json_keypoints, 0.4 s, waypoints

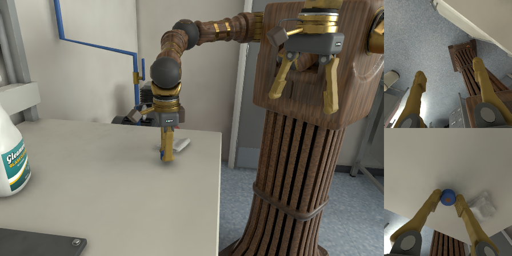R 565 -80 913, -1 0 -100, -39 -92 1, 29. L 429 186 1102, 0 0 -100, 0 -100 0, 100. Camera 889 425 1230, -58 -72 -38, -79 62 3
{"right": {"points": [565.4, -80.2, 1032.8, 574.3, -57.9, 912.7, 554.9, -103.1, 912.9]}, "left": {"points": [429.0, 185.6, 1222.2, 428.8, 125.8, 1102.1, 428.7, 245.8, 1102.3]}}

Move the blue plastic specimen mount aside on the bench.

{"right": {"points": [566.5, -79.7, 1022.3, 579.1, -50.6, 902.2, 552.1, -108.9, 902.5]}, "left": {"points": [428.8, 185.7, 1221.7, 428.7, 125.9, 1101.6, 428.6, 245.9, 1101.9]}}
